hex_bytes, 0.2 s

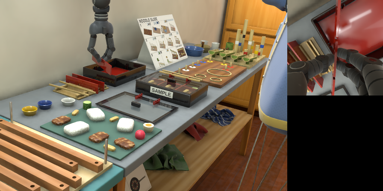R -166 401 1532, 4 100 3, 90 -4 44, 0, tips 0 -11 176, 15 10 178, -15 11 178. Camera 520, 3 35 94, 100 -8 0

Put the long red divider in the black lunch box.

96F96B8167EC7BAC3AFF2800800800800800800800800800
